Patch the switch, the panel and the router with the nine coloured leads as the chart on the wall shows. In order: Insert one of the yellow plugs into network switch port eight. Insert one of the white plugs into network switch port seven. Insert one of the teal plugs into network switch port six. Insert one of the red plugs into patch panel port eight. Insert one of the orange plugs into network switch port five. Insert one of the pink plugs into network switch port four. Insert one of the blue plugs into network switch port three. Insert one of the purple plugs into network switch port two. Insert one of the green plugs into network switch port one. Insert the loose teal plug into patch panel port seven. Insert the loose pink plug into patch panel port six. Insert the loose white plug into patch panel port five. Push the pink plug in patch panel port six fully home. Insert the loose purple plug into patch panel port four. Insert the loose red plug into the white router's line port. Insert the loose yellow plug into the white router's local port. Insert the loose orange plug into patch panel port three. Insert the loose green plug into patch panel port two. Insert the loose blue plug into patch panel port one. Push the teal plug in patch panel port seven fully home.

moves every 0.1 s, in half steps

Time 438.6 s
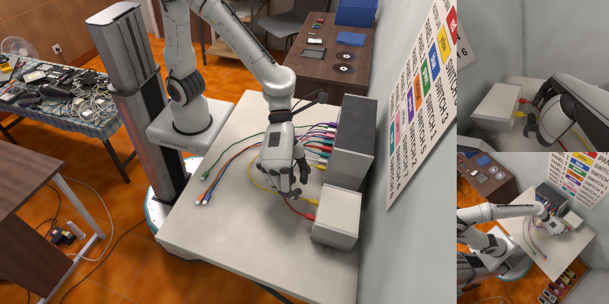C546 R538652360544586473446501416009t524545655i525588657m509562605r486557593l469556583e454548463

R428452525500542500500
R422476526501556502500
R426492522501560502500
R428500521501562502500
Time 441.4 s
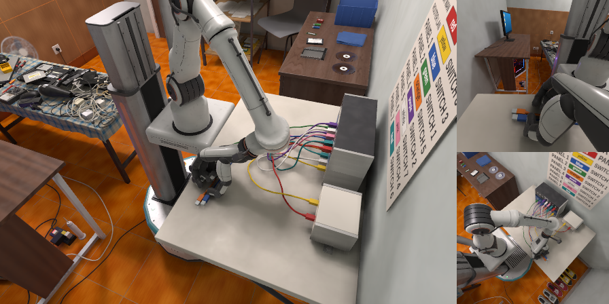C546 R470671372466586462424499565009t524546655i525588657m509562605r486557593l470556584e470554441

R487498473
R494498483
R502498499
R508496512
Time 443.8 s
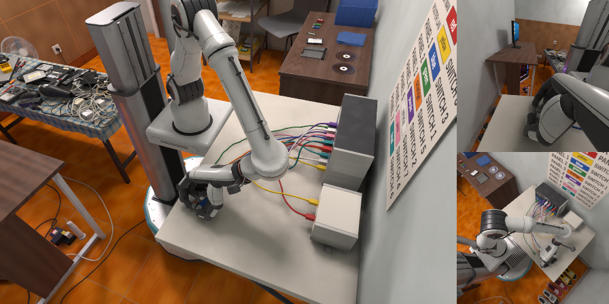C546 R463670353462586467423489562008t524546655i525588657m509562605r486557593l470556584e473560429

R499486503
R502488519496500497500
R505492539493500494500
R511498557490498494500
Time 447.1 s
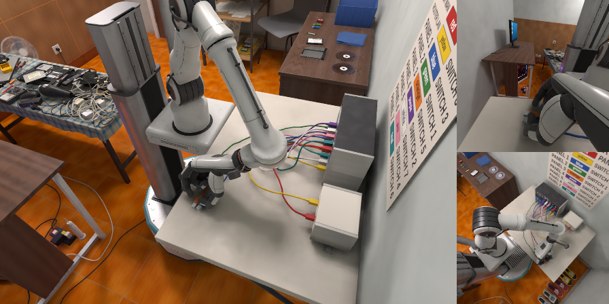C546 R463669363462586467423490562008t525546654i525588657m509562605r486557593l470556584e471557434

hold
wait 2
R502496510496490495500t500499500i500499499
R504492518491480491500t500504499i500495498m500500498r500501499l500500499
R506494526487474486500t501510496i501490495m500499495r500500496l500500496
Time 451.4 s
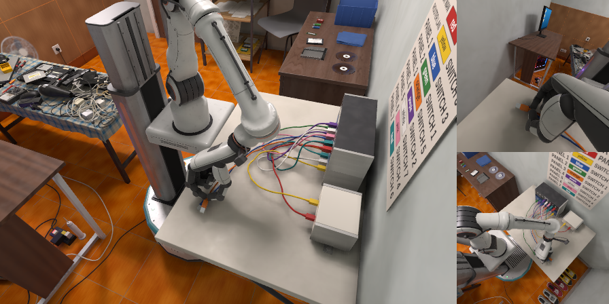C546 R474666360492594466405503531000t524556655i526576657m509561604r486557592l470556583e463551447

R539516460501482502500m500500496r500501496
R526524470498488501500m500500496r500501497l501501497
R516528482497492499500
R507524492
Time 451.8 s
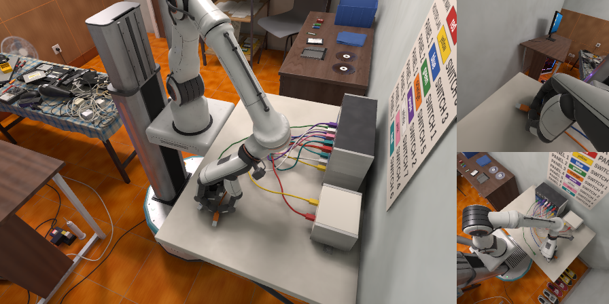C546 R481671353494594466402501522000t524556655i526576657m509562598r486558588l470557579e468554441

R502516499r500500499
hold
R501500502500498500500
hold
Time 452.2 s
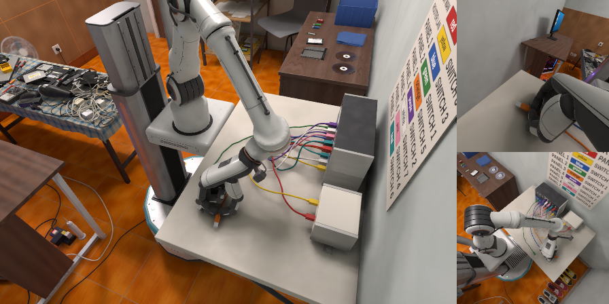C546 R481673353495594466402502521000t524556655i526576657m509562598r486558587l470557579e469554440

hold
R498500501
Rt501503498i501497498
Rt501498499i500503499m500500503r500500503l500499502
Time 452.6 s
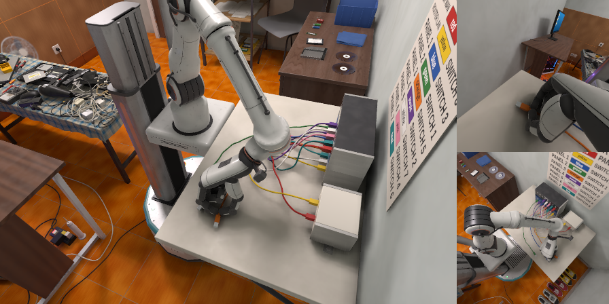C546 R481673353495594466402502520000t524555655i526576657m509562598r486558587l470557579e469554440

Rt500492500i499509499m500499505r500501504
Rt500490501i498511500r500501505l500500504
Rt500492500m499500503r500500503l500500502
Rm499501503r500499502l500500503
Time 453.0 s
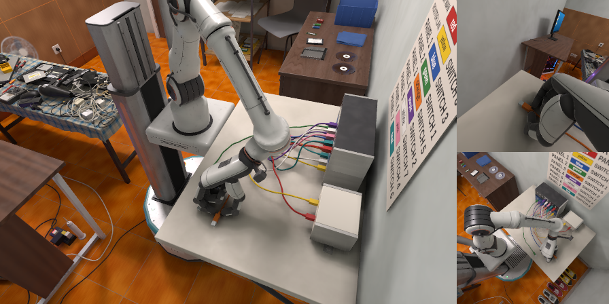C546 R481673353495594466402502520006t525547655i525586656m509561603r486558592l469556582e469554440

Rt500497500r500499502
Rt500499500
R500498500495506503500l501499501
R501496497485516505500t500501500
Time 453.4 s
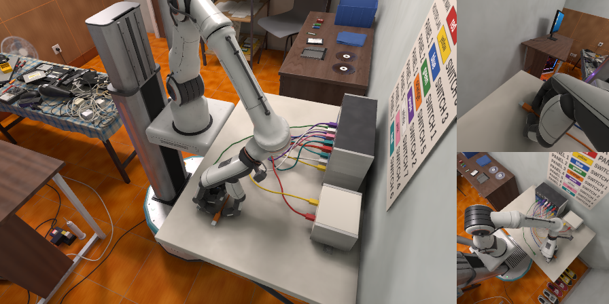C546 R481673352493593465402501522009t525545654i525588657m509561605r486557594l469556584e469554440

R501494497477522508500
R500494496476524509500
R501496497482520509500
hold
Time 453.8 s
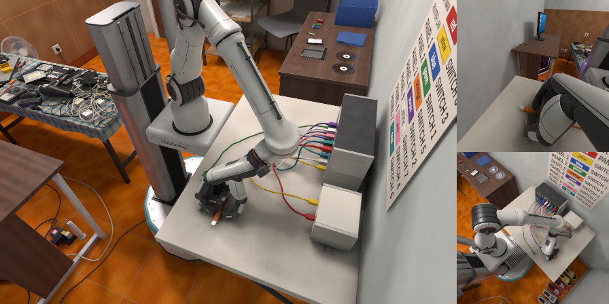C546 R481672351481586453407500538008t525545655i525588657m509561605r486557594l470555585e474557437

hold
hold
Rt500503500i500498500
R500500500500506500500t500502499i500498499r500500499l500500499
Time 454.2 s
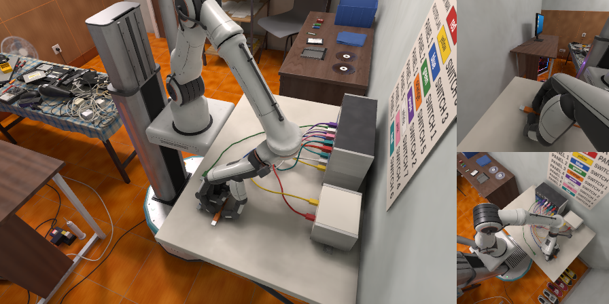C546 R481672351480586452408500539007t525547654i525587657m509561605r486557594l470555585e474557436

R499500498501512502500t500502500i501498500r499500500l500501500
R499500498503514505500t500501499i501497499r500500499l500500499
R499500498503514505500t500504499i501494498m500500496r500500496l500501497
R499502498502514504500t499500500i500499500m500501500r500499500l501500500
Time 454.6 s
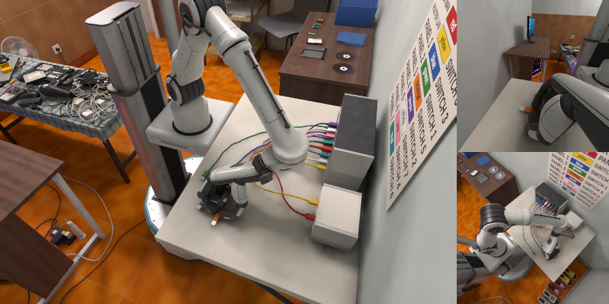C546 R480672351472586456413496549002t525549653i526583655m509562603r486557591l469556583e477560432

R499502498502514504500t500503499i500497499m500500498r500500499l501500499
R499502498502514504500t500498501i499502501m500500503r500500503l500500502
R498502496502512504500l500500501
hold
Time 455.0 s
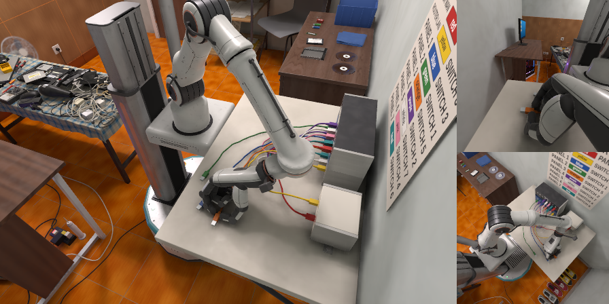C546 R480672350466585461418493557004t524548654i525585656m509561605r486557594l470556584e480563427

hold
hold
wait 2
Rt500505500i501495500
hold
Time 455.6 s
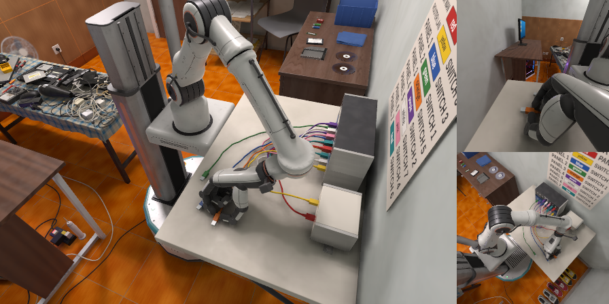C546 R480672350466585461418493556004t524548654i525585656m509561605r486557594l470556584e480563427

Rt500505500
Rt500501499i500498499r500500499
Rt501506497i501493496m500500497r500500496l500500498
Rt502510494i502489493m500499495l501500496
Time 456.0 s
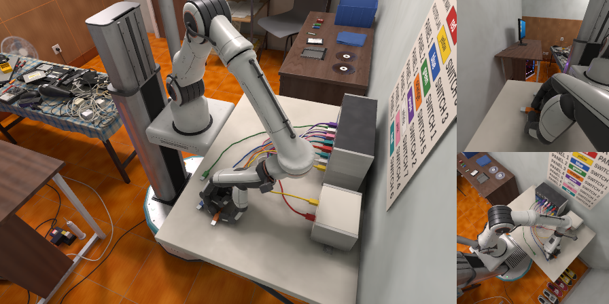C546 R480672350466585461418493556000t524551654i526582657m509561605r486557593l470556584e480563427

Rt501512494i502488493r500500496l501501496
R498496501t501513494i502488494m500500495r500500496l501501496
R498490501m500500495r500500496l501501496
R498484501r500501496
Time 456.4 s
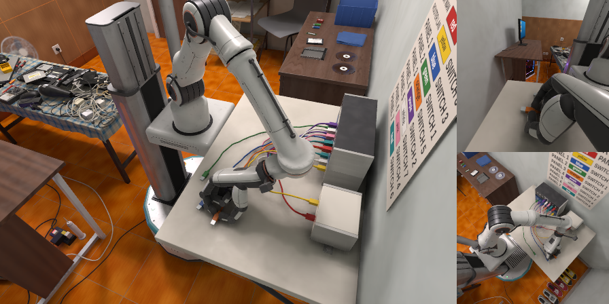C546 R480672350466585461418493556000t524552654i526581656m509561598r486557587l470557579e480563427

R499478503m500500496r500501496l500501497
R500472500m500500496r499501496l500501497
R500470500
R498472501m500501496r499501497l500501497
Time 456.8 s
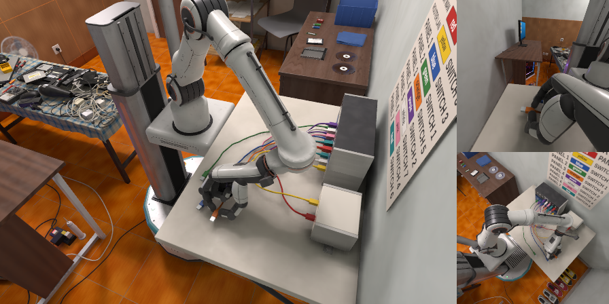C546 R480666350466585461418493556000t524552654i526581656m509561593r486558583l470558575e478561429

R498480501
hold
R499496503m500502498r500502498l500501499
hold
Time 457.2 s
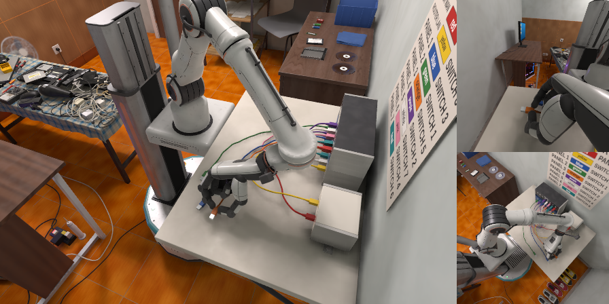C546 R480664350466585461418493556000t524552654i526581656m509562590r486559581l469559573e478561430

hold
hold
R506488513500492500500
R515474526500482500500
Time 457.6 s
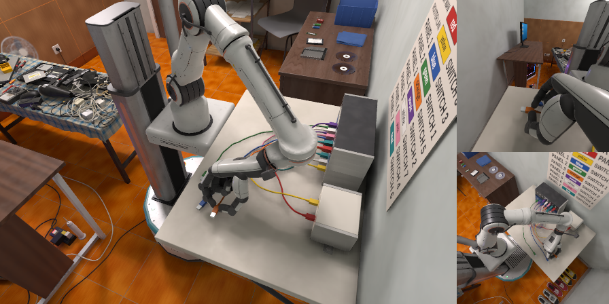C546 R480663351467585460416493554000t524552654i526581656m509564589r486560580l469560572e477560432

R521462539500474500500
R524460546500470500500
R528458551500468500500
R530458554502468499500
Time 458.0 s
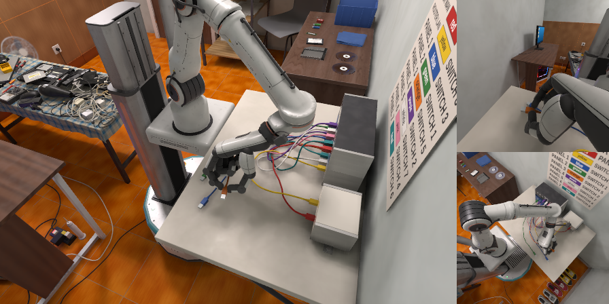C546 R488653362478585453405493531000t524552654i526581656m509564589r486560580l469560572e471553446

R533458555502466499500
R534460557500466500500
R534464559500466500500
R534468559502466499500
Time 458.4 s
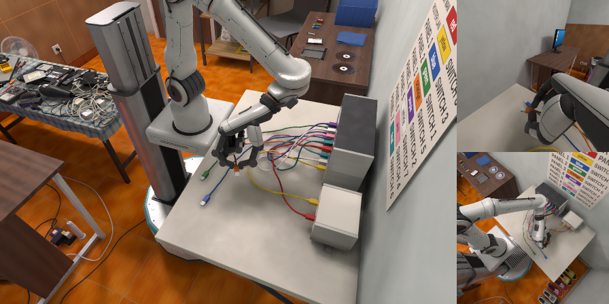C546 R496645374492585449400493505000t524552654i526581656m509564589r486560580l469560572e460549460

R538470562502466499500
R539474564502466499500
R542478566502464499500
R545482567502466499500
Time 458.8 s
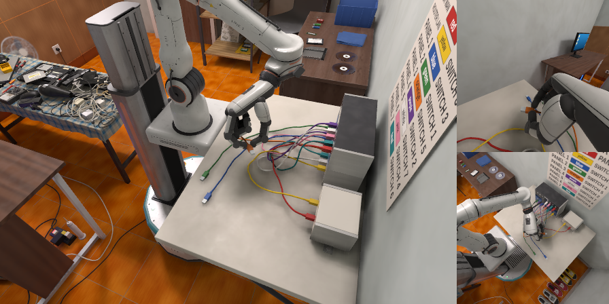C546 R506640389506585448403494478000t524552654i526581656m509564589r486560580l469560572e447548468

R547488571502466499500
R550492574502464499500
R554496576504464498500
R556500577504464498500
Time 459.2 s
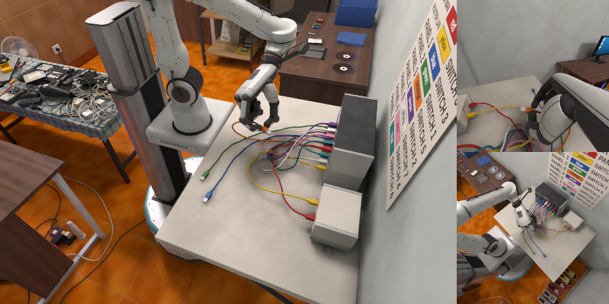C546 R518638405519586452412494453000t524552654i526581656m509564589r486560580l469560572e439548469

R559502574504464498500
R565504571504464498500
R572504563504464498500
R578506554504464498500
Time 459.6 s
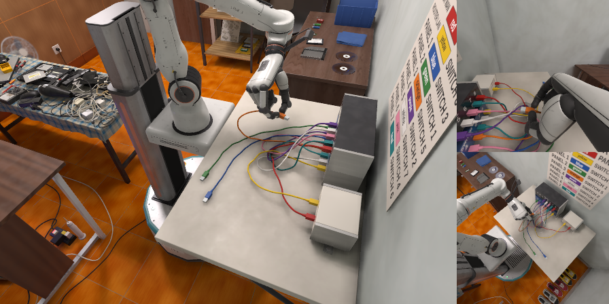C546 R533639421531586459428494431000t524552654i526581656m509564589r486560580l469560572e439548467

R588510536504468500500
R595512515504472498500
R595512495504478498500
R588510485504484498500
